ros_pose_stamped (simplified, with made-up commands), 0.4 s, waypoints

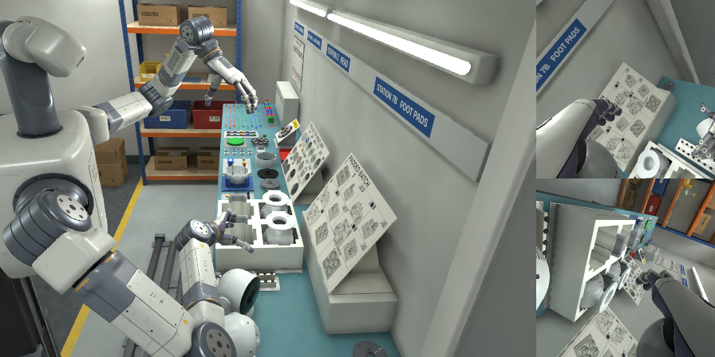R 494 43 252, 91 -2 -41, -3 99 -12, 96, tips 16 -36 106, 21 130 107, 4 131 108, -12 131 104, -31 125 83. L 491 193 602, 0 0 -100, -71 70 0, 96, tips 15 21 118, 21 -115 119, 4 -115 120, -12 -115 116, -28 -113 96. Base. Camera 204 -817 929, 34 82 -47, 93 -36 4
right_pose: {position: {x: 0.4940, y: 0.0435, z: 0.2516}, orientation: {x: -0.044, y: 0.838, z: -0.042, w: 0.542}}
right_gripper: {position: 0.0960}
right_thumb: {thumb_x: 0.0156, thumb_y: -0.0364, thumb_z: 0.1064}
right_index: {index_x: 0.0211, index_y: 0.1299, index_z: 0.1068}
right_middle: {middle_x: 0.0037, middle_y: 0.1306, middle_z: 0.1081}
right_ring: {ring_x: -0.0123, ring_y: 0.1311, ring_z: 0.1042}
right_little: {little_x: -0.0307, little_y: 0.1251, little_z: 0.0833}
left_pose: {position: {x: 0.4905, y: 0.1925, z: 0.6020}, orientation: {x: 0.384, y: -0.923, z: 0.000, w: 0.000}}
left_gripper: {position: 0.0960}
left_thumb: {thumb_x: 0.0149, thumb_y: 0.0210, thumb_z: 0.1182}
left_index: {index_x: 0.0208, index_y: -0.1149, index_z: 0.1185}
left_middle: {middle_x: 0.0044, middle_y: -0.1153, middle_z: 0.1199}
left_ring: {ring_x: -0.0121, ring_y: -0.1154, ring_z: 0.1163}
left_little: {little_x: -0.0278, little_y: -0.1125, little_z: 0.0963}
base: {forward: 0.0000, left: 0.0000, turn_left: 0.000}

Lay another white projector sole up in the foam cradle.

right_pose: {position: {x: 0.4647, y: 0.0278, z: 0.1982}, orientation: {x: 0.009, y: 0.944, z: -0.014, w: 0.328}}
right_thumb: {thumb_x: 0.0154, thumb_y: -0.0364, thumb_z: 0.1063}
right_index: {index_x: 0.0212, index_y: 0.1297, index_z: 0.1070}
right_middle: {middle_x: 0.0036, middle_y: 0.1300, middle_z: 0.1086}
right_ring: {ring_x: -0.0123, ring_y: 0.1318, ring_z: 0.1040}
right_little: {little_x: -0.0302, little_y: 0.1251, little_z: 0.0832}
left_pose: {position: {x: 0.4902, y: 0.1933, z: 0.6019}, orientation: {x: 0.384, y: -0.923, z: 0.000, w: 0.001}}
left_thumb: {thumb_x: 0.0155, thumb_y: 0.0214, thumb_z: 0.1180}
left_index: {index_x: 0.0208, index_y: -0.1148, index_z: 0.1186}
left_ring: {ring_x: -0.0120, ring_y: -0.1154, ring_z: 0.1163}
left_little: {little_x: -0.0278, little_y: -0.1127, little_z: 0.0967}
base: {forward: 0.0001, left: 0.0001, turn_left: 0.000}
